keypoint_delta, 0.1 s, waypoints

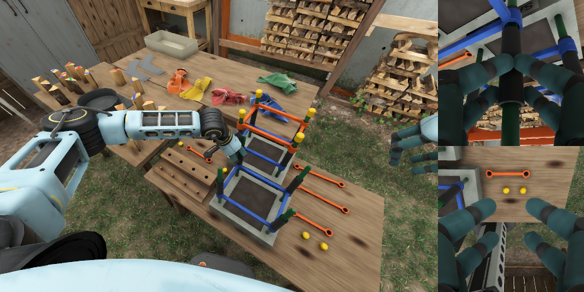R 438 332 211, 0 100 0, 85 0 -53, 25, tips 19 -21 131, 19 21 131, -19 21 131, -19 -20 131. L 70 520 364, 41 89 20, -45 1 89, 0, tips 19 9 128, 19 -5 126, -19 -18 130, -19 18 130. Base. Camera 797, 0 80 60, 100 0 0

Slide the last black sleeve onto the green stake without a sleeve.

R500500500497500502505500497i500500500m500500500r500500500 L498513499502499502502499502t500498499i500504498m500518493r500482493 B500500500
